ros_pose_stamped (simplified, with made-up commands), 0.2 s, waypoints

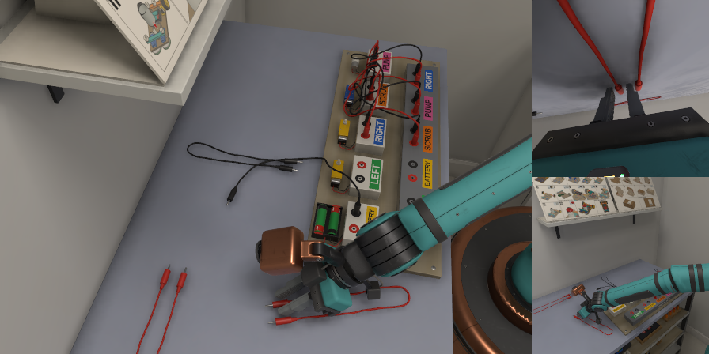R 755 202 16, 71 11 -69, -15 99 0, 22. Camera 797 588 852, -1 -63 -78, -100 1 0
pose: {position: {x: 0.7547, y: 0.2019, z: 0.0155}, orientation: {x: -0.067, y: 0.918, z: 0.030, w: 0.390}}
gripper: {position: 0.0218}

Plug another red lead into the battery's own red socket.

pose: {position: {x: 0.7545, y: 0.2010, z: 0.0143}, orientation: {x: -0.067, y: 0.918, z: 0.030, w: 0.389}}
gripper: {position: 0.0000}
